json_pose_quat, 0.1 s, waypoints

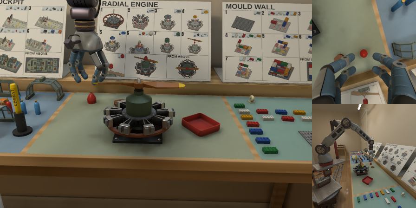R 702 462 85, 0 1 -100, -53 85 0, 41, tips 19 -28 146, 18 29 147, -18 29 147, -18 -29 146. Base. Camera 390 -319 355, 55 74 -40, 81 -59 2
{"arm": {"position": [0.702, 0.462, 0.085], "rotation": [0.003, -0.276, 0.961, 0.003], "gripper": 0.041, "thumb": [0.019, -0.028, 0.146], "index": [0.018, 0.029, 0.147], "middle": [-0.018, 0.029, 0.147], "ring": [-0.018, -0.029, 0.146]}, "base": [0.000, 0.000, 0.000]}

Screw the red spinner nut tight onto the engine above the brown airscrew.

{"arm": {"position": [0.701, 0.463, 0.059], "rotation": [0.001, -0.269, 0.963, 0.003], "gripper": 0.033, "thumb": [0.019, -0.025, 0.147], "index": [0.018, 0.024, 0.147], "middle": [-0.018, 0.024, 0.147], "ring": [-0.018, -0.024, 0.146]}, "base": [0.000, 0.000, 0.001]}
